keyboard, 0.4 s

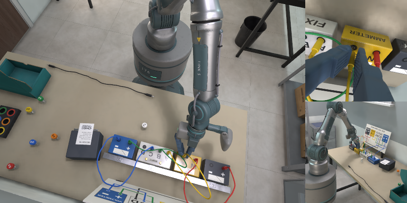R 165 750 121, -7 91 -42, 96 -5 -27, 10. Base. Camera 830, 4 91 42, 100 -4 0

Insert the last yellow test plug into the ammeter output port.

> f2 s1 x3
